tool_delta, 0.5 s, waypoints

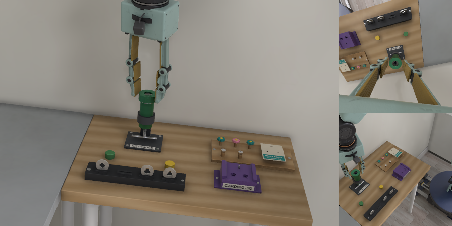R 0 570 1281, 5 99 11, -90 0 43, 57. Camera 734, 4 44 90, 100 -10 0

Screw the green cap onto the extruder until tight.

R499498500491503417500
